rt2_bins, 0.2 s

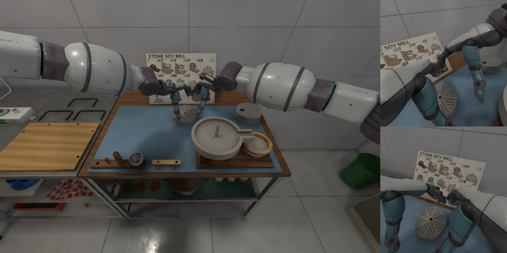R 852 -35 146, -3 41 -91, 100 6 -1, 119, tips 22 -29 142, 30 146 143, 6 146 144. L 837 23 134, -5 -38 -92, -94 33 -9, 119, tips 22 30 142, 30 -146 143, 5 -146 145. Base. Head 0 46. Camera 200 -2 635, 70 0 -72, 0 -100 0

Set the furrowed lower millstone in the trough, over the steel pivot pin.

0 139 145 104 130 131 121 0 128 128 128 128 128 128 128 128 128 142 136 119 126 136 158 0 128 128 128 128 128 128 128 128 128 128 128 128 128 128
